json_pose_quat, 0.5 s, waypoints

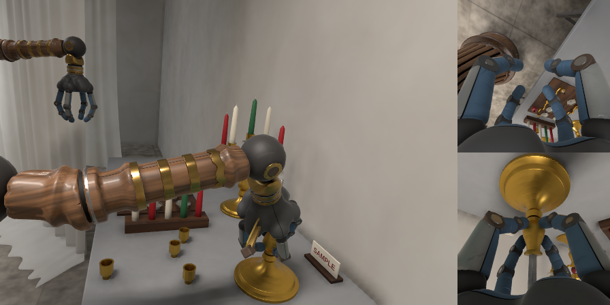R 618 -600 111, 51 17 -84, 32 88 36, 36, tips 0 -26 178, 26 0 178, 0 30 178, -29 0 179. L 471 360 259, 0 0 -100, 66 75 0, 59, tips 0 40 179, 39 0 179, 0 -39 179, -39 0 179. Camera 93 -936 468, 69 68 -24, 71 -69 11
{"right": {"position": [0.618, -0.600, 0.111], "rotation": [0.241, 0.204, 0.938, 0.140], "gripper": 0.036, "thumb": [0.000, -0.026, 0.178], "index": [0.026, 0.000, 0.178], "middle": [0.000, 0.030, 0.178], "ring": [-0.029, 0.000, 0.179]}, "left": {"position": [0.471, 0.360, 0.259], "rotation": [0.002, 0.352, 0.936, -0.001], "gripper": 0.059, "thumb": [0.000, 0.040, 0.179], "index": [0.039, 0.000, 0.179], "middle": [0.000, -0.039, 0.179], "ring": [-0.039, 0.000, 0.179]}}

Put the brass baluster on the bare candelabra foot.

{"right": {"position": [0.617, -0.600, 0.108], "rotation": [0.239, 0.205, 0.939, 0.138], "gripper": 0.039, "thumb": [0.000, -0.027, 0.178], "index": [0.027, 0.000, 0.178], "middle": [0.000, 0.031, 0.178], "ring": [-0.031, 0.000, 0.179]}, "left": {"rotation": [0.002, 0.352, 0.936, -0.002], "thumb": [0.000, 0.041, 0.179]}}
